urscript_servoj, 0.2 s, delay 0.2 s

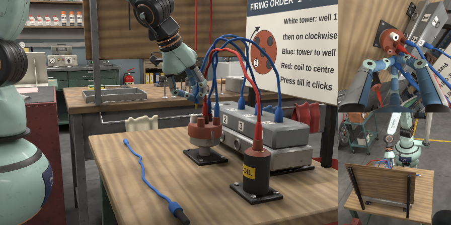R joints 16 6 127 49 22 -54, 458 -66 189, 48 13 -87, 88 -12 47, 8, tips 0 -8 144, 12 6 145, -12 7 145. Torso joints 290. Base. Camera 102 -856 326, 33 92 -21, 94 -34 -1
servoj([0.2794, 0.0985, 2.2128, 0.8607, 0.3801, -0.9424])
rq_move(241)
set_thumb([0.000, -0.008, 0.144])
set_index([0.012, 0.006, 0.145])
set_middle([-0.012, 0.007, 0.145])
set_torso([0.290])
set_base([0.000, 0.000, 0.0000])

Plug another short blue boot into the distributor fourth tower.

servoj([0.2888, 0.1452, 2.2210, 1.1370, 0.3520, -1.4507])
rq_move(243)
set_thumb([0.000, 0.001, 0.139])
set_index([-0.017, -0.003, 0.125])
set_middle([0.016, -0.001, 0.127])
